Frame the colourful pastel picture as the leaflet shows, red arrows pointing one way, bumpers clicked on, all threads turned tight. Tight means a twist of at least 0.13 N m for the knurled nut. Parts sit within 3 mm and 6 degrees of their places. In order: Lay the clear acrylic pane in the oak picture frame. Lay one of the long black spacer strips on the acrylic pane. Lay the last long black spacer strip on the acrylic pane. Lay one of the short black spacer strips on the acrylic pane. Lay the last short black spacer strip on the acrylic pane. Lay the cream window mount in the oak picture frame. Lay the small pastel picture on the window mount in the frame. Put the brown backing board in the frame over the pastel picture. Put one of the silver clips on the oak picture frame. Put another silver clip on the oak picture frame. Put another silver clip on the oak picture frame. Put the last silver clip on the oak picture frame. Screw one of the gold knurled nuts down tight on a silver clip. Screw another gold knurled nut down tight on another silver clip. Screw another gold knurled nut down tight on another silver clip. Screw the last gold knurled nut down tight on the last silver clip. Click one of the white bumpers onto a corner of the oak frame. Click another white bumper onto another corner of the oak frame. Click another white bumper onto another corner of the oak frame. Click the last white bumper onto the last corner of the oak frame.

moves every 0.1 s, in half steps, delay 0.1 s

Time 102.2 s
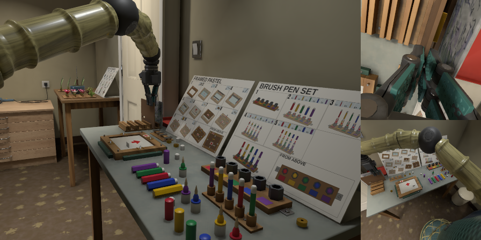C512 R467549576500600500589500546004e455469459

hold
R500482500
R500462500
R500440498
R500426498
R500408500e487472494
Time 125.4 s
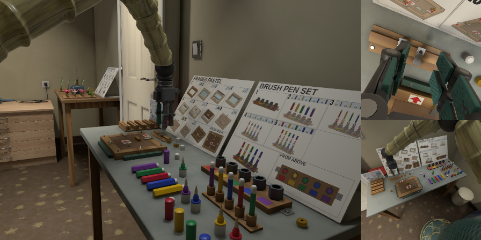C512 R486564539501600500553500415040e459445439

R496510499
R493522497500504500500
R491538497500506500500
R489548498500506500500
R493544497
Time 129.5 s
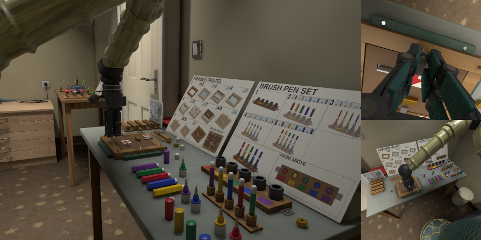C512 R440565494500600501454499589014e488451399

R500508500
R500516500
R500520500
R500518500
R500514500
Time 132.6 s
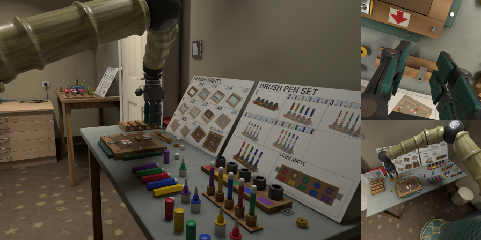C512 R475564542499600499454500589040e484471429

R511500519
hold
R500500500
hold
R502500500500500500484
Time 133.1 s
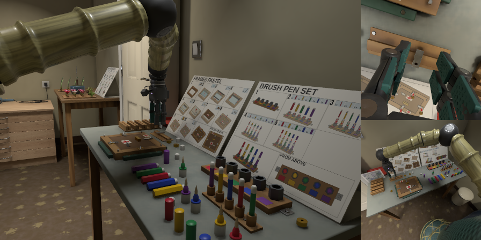C512 R477564545500600500454500589040e483472430

R504510501
R509524503
R513538504
R515546504
R509542503
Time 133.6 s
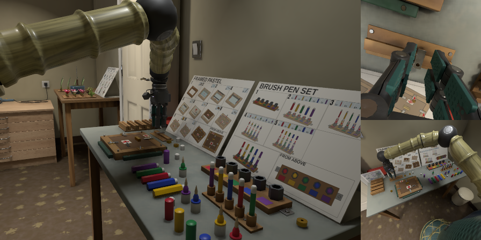C512 R480570546500600500454500589024e484476432

R502530502
R500514500e506512497
hold
hold
R498504500500500500500
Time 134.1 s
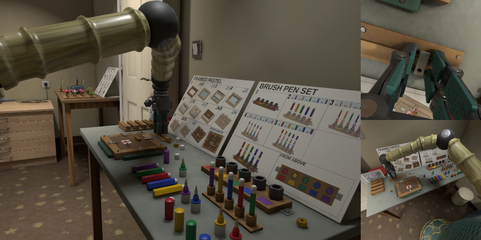C512 R481575546500600500454500589024e485479432

R498504500500500500490
R500504500500500500490
R498504500500500500490
R498504500500500500495
hold
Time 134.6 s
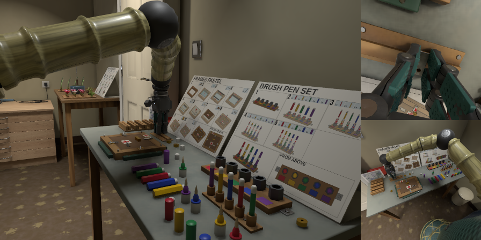C512 R481576546500600500454500589014e485479433

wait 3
R500488500
R500472498500502500500
R496446486500508500500
R491432467500520500500
R487454433500544500500e513442439
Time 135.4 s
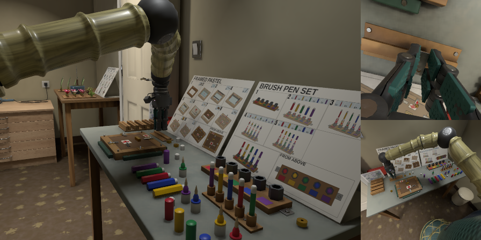C512 R480568544501600500458500591014e484471428

R482484402500568502500e520442422
R478500388498578502500e516438419
R476500386498578502500e506436422
R474502389498578502500e498434423
R478502386498578502500e492436426
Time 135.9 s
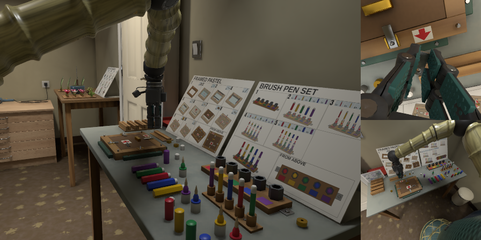C512 R474564517501600501522499597014e487453406

R480502384498578500500e488436427
R478502388498578500500e483438432
R480500402498570502500e481446442
R483500416498558502500e478454453
R487500441498540500500e483468468
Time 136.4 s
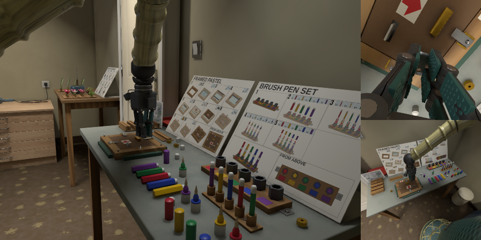C512 R468564487500600501580499560014e482437388

R492500465498524500500
R498502486498512500500
hold
R498500500
hold
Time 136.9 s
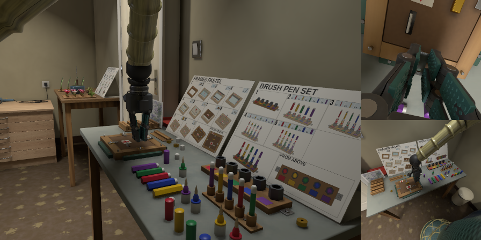C512 R467565481500600500589500546014e480434386

hold
hold
R498508502
R498516502
R500520500
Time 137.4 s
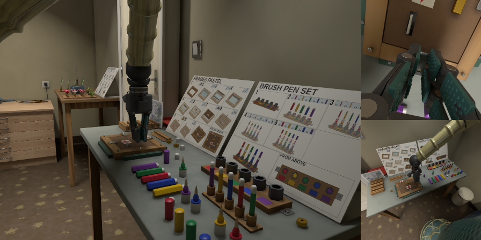C512 R467566481500600500589500546014e481435387

R500518500
R498516500
R498512500
R500512500
R500510500
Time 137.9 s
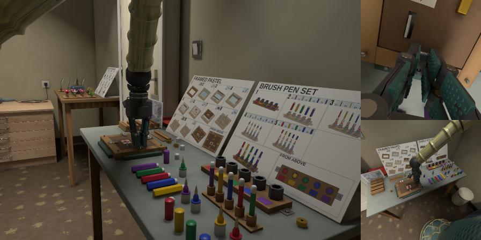C512 R467571481500600500589500546014e481436390

R500506500
hold
hold
R500500500500500500510
R500500500500500500508
hold
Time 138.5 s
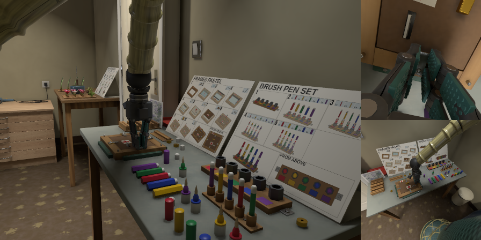C512 R467571481500600500589500546019e481436390

hold
R498490500
R498474500
R509460507500486500500e506500477
R525456520500462500500e522520474
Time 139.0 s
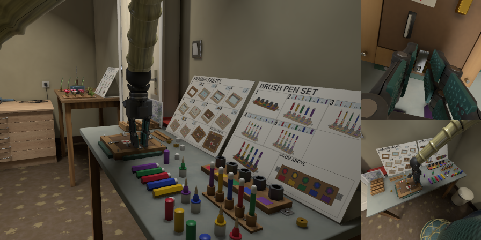C512 R467568481500600500588499548022e481435387

R544468534500440500518e532538485
R556490546498422500500e540558500
R561504551500412500500e542568512
R565508553500410500500e541568514
R567506550500410500500e535564517
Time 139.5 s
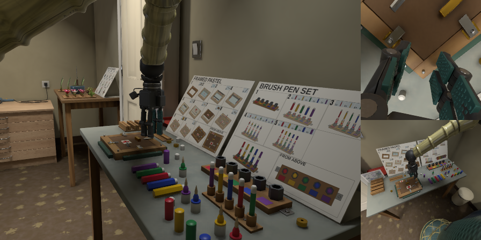C512 R481563492500600500539500592040e492450387

R563508551502410500500e527560520
R558508550502414500500e524558523
R545506541502432498500e516544522
R531504528502454498500e508526515
R514500514502476498500
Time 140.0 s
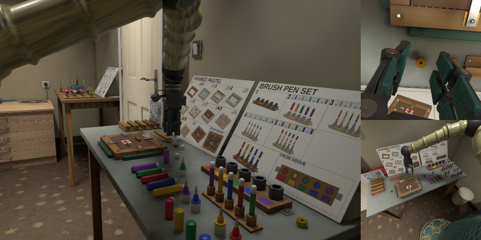C512 R496565504500600500466500594040e497464392

hold
R498500500500500500500
R498500500500500500500
R498500500500500500486
R500510500
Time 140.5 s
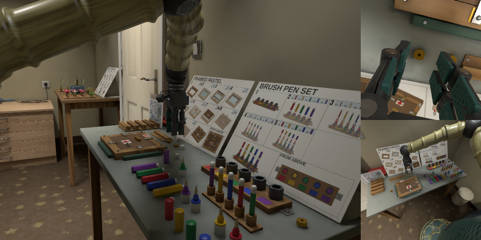C512 R497565505500600500460500592040e497464393

R504522499
R506538501
R506550501
R504548499e509528507
R502536500
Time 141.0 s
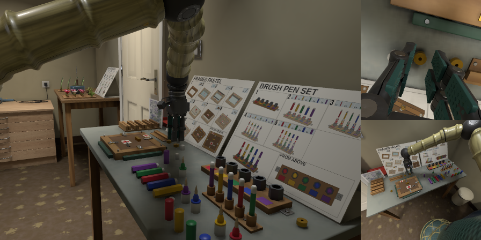C512 R499574505500600500460500592026e499469395

R500522500
hold
hold
R500498500500500500474
hold
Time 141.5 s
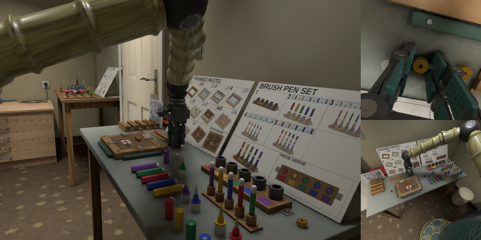C512 R499578505500600500460500592026e499471395

hold
hold
hold
hold
R500482500
R496462501500498500500
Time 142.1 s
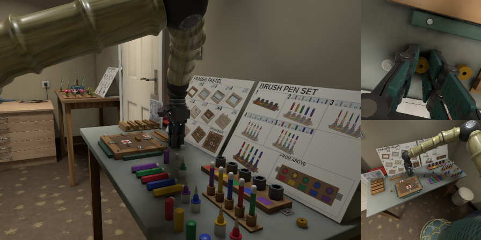C512 R499578505500600500460500592016e499470395

R484438502500486500500
R467432507500466500500e493474491
R439454514500434500500e496492503
R418484519500406500500e499510518
R414502520498400500500e498516527
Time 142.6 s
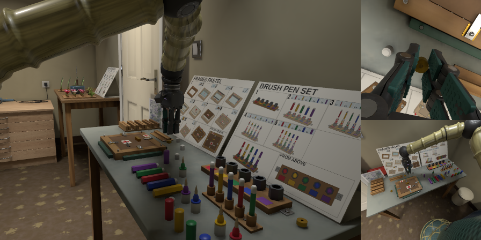C512 R489564507500600500429500570016e498466395

R424502516500412500500e498514525
R445500511500438502500e501512516
R467500507500462502500e500508510
R483500505500480500500e499506508
R494500503500494500500
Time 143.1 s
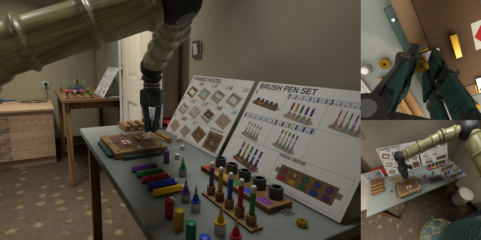C512 R473565511500600500401500515016e497469400

hold
R500500500
hold
R500508500500496500500
R500514498500490500500
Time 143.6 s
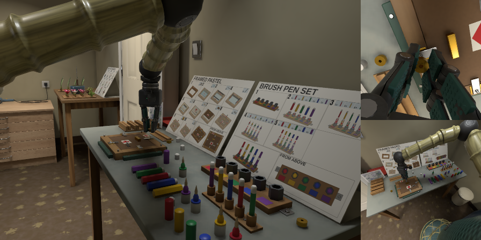C512 R473565511500600500401500514016e497469400

R500518498500488500500
R500518498500490500500
R500514500500494500500
R500510500
R500506500
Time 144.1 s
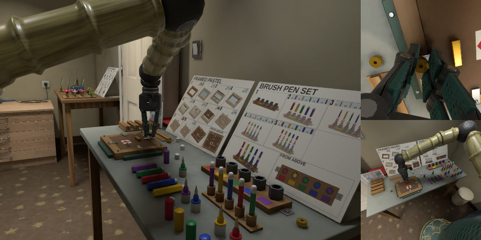C512 R473569511500600500400500506016e498472400

R500504500
R500502500
hold
hold
R500502500500544500500e494490503
R500502500500588500500e489478506
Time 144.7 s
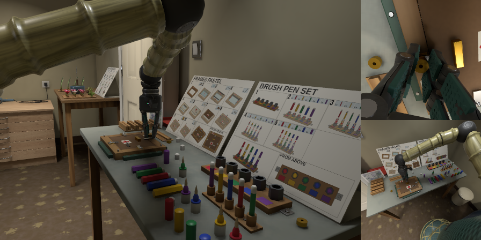C512 R473570511499600500401500510016e498471401

R500502500500604498500
R500502500500606498500e483468511
R500502500500604500500
R500502500500604500500
R500502500498606500500e476464516
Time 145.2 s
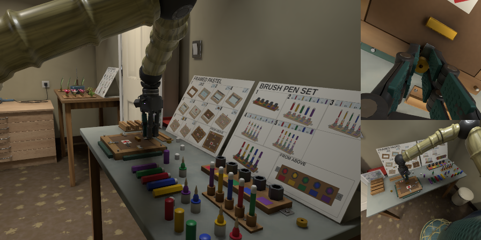C512 R473570511500600501454499589016e493461403

R500502500498604500500
R500502500500604500500e472462517
R500502500500606498500e471462519
R500502500498608498500
R500502500498610500500e461456524
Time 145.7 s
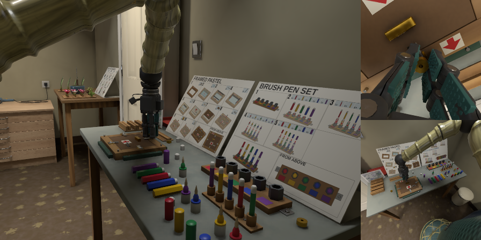C512 R473570511500600501551499586016e485451408

R500502500498610500500
R500500500498612498500e452454530
R500500500498614498500
R500500500500614500500
R500500500500614500500e439456536
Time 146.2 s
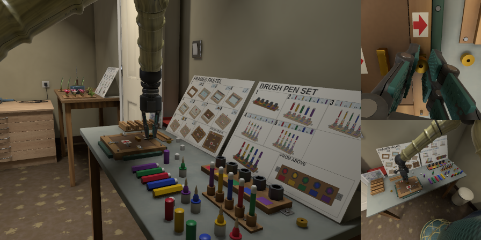C512 R473570511500600501600500496016e471438416

R500500500498614500500
R500500500498614500500e432462541
R500500500498614498500
R500500500498614498500e426470544
R500500500498614500500
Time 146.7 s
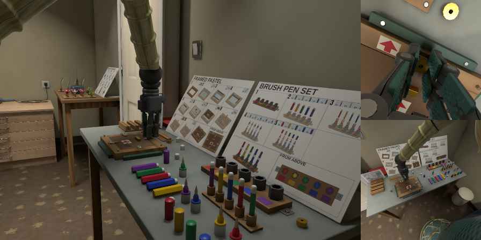C512 R473570511500600501541501409016e453428427

R500500500498614500500
R500500500498614498500
R500500500500606498510e428488544
R500500500500566498508
hold
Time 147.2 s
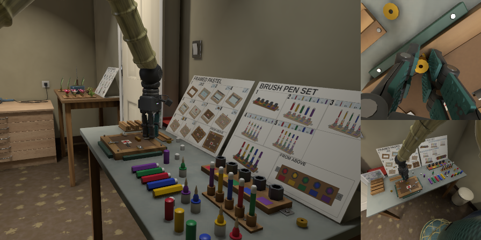C512 R474570511500600501443501418024e435424437

hold
R500498500498492500500
R498500500500452500500
R500500500500408500500
R500500498500390500500e576514456
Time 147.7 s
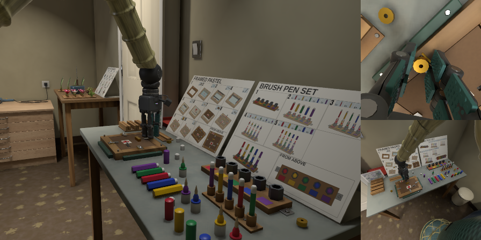C512 R473570511500600500462501407024e441425434

R500500500500386500500
R500500502500386500500
R498500500500388500500e574530456
R500500500500388500500
R502500498500386500500
